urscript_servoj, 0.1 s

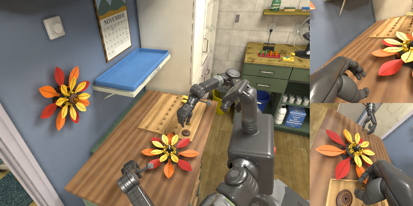R joints 129 64 -101 128 104 -53 1, 416 -141 103, 4 2 -100, 45 89 4, 7, tips 15 31 124, 16 63 126, 6 43 74, -10 40 66, -21 40 59. L joints 66 63 -39 100 102 -65 -6, 533 248 64, -8 -37 -93, -78 60 -17, 26, tips 15 -26 124, 24 -68 126, 6 -67 125, -10 -40 66, -21 -39 60. Torso joints 145. Base. Camera 145 752 920, 38 -73 -57, -90 -42 -6
servoj([2.2437, 1.1117, -1.7688, 2.2400, 1.8164, -0.9275, 0.0097]) # right
rq_move(236) # right
set_thumb([0.015, 0.031, 0.124]) # right
set_index([0.016, 0.063, 0.126]) # right
set_middle([0.006, 0.043, 0.074]) # right
set_ring([-0.010, 0.040, 0.066]) # right
set_little([-0.021, 0.040, 0.059]) # right
servoj([1.1550, 1.0969, -0.6820, 1.7424, 1.7878, -1.1423, -0.1104]) # left
rq_move(185) # left
set_thumb([0.015, -0.026, 0.124]) # left
set_index([0.024, -0.068, 0.126]) # left
set_middle([0.006, -0.067, 0.125]) # left
set_ring([-0.010, -0.040, 0.066]) # left
set_little([-0.021, -0.039, 0.060]) # left
set_torso([0.145])
set_base([0.000, 0.000, 0.0000])

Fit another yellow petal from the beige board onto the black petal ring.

servoj([2.1928, 1.2567, -1.7465, 2.1233, 2.0278, -1.0615, -0.4138]) # right
rq_move(237) # right
set_middle([0.006, 0.044, 0.074]) # right
set_little([-0.021, 0.040, 0.060]) # right
servoj([1.1502, 1.0944, -0.6849, 1.7388, 1.7858, -1.1398, -0.1144]) # left
set_middle([0.006, -0.068, 0.125]) # left
set_ring([-0.010, -0.040, 0.067]) # left
set_torso([0.147])
set_base([0.000, 0.000, -0.0001])
